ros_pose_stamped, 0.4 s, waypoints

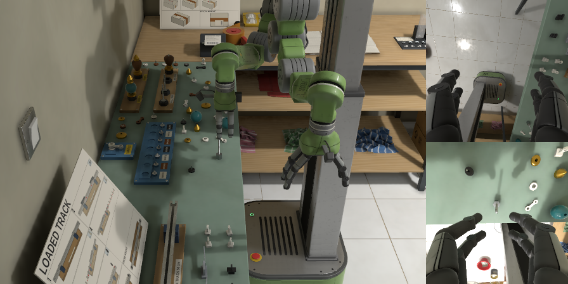R 274 181 116, 0 0 -100, 0 -100 0, 47, tips 18 -33 147, 18 30 147, -18 29 146, -18 -29 147. L 54 566 209, 0 0 -100, 100 7 0, 126, tips 18 74 147, 18 -74 147, -18 -74 147, -18 74 147. Base. Camera 305 1602 1016, 0 -83 -56, -100 0 -1
right_pose: {position: {x: 0.2738, y: 0.1811, z: 0.1158}, orientation: {x: 1.000, y: 0.000, z: -0.001, w: 0.002}}
right_gripper: {position: 0.0469}
right_thumb: {thumb_x: 0.0182, thumb_y: -0.0332, thumb_z: 0.1467}
right_index: {index_x: 0.0184, index_y: 0.0297, index_z: 0.1467}
right_middle: {middle_x: -0.0184, middle_y: 0.0293, middle_z: 0.1464}
right_ring: {ring_x: -0.0184, ring_y: -0.0290, ring_z: 0.1465}
left_pose: {position: {x: 0.0536, y: 0.5656, z: 0.2094}, orientation: {x: 0.683, y: 0.730, z: 0.001, w: 0.001}}
left_gripper: {position: 0.1261}
left_thumb: {thumb_x: 0.0184, thumb_y: 0.0740, thumb_z: 0.1466}
left_index: {index_x: 0.0184, index_y: -0.0741, index_z: 0.1465}
left_middle: {middle_x: -0.0184, middle_y: -0.0741, middle_z: 0.1465}
left_ring: {ring_x: -0.0184, ring_y: 0.0741, ring_z: 0.1465}
base: {forward: 0.0000, left: 0.0000, turn_left: 0.000}

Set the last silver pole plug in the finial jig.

right_gripper: {position: 0.0216}
right_thumb: {thumb_x: 0.0182, thumb_y: -0.0203, thumb_z: 0.1468}
right_index: {index_x: 0.0184, index_y: 0.0173, index_z: 0.1467}
right_middle: {middle_x: -0.0184, middle_y: 0.0173, middle_z: 0.1464}
right_ring: {ring_x: -0.0184, ring_y: -0.0166, ring_z: 0.1466}
left_pose: {position: {x: 0.0536, y: 0.5657, z: 0.2094}, orientation: {x: 0.683, y: 0.730, z: 0.001, w: 0.001}}
